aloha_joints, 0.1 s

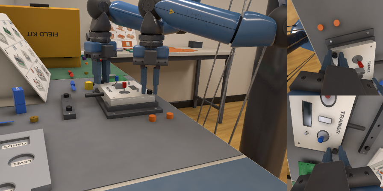R joints -15 10 92 0 -102 -105, 482 -107 61, 0 0 -100, 86 50 0, 22. L joints -33 -3 108 0 -104 105, 358 35 61, 0 0 -100, 95 -31 0, 22. Torso joints 765. Base. Camera 543 634 238, -26 -92 -30, -96 26 3
[-0.578, -0.061, 1.877, -0.002, -1.817, 1.832, 0.23, -0.265, 0.171, 1.604, -0.001, -1.778, -1.832, 0.24, 0.765, 0.000, 0.000, 0.000]

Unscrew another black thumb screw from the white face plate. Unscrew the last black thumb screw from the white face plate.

[-0.579, -0.062, 1.878, -0.002, -1.815, 1.365, 0.23, -0.264, 0.172, 1.604, 0.001, -1.778, -1.360, 0.24, 0.765, 0.000, 0.000, 0.000]
